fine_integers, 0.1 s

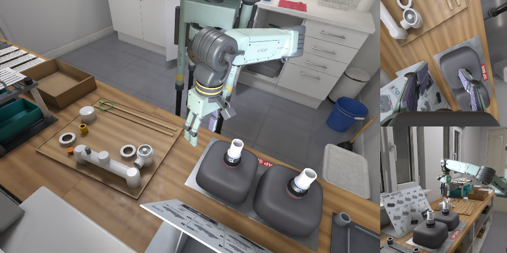R 683 114 226, 0 1 -100, -82 57 0, 68. Base. Camera 1087 167 659, -68 -15 -72, -29 95 7
68315,11355,22560,-14597,27743,139,6808,0,0,0

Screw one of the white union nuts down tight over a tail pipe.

68178,4942,20760,-15930,27042,-43,6810,-9,-12,-2
